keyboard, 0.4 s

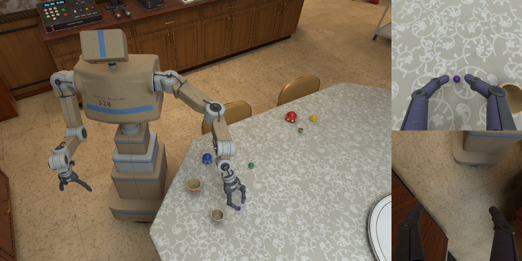R -638 1195 749, 0 100 0, 100 0 -4, 126, tips 0 -74 146, 0 74 147. L 192 1141 628, 34 87 -36, -73 0 -69, 29, tips 0 23 146, 0 -22 147. Base. Camera 1191, -1 71 70, 100 1 0

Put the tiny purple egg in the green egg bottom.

L> f19
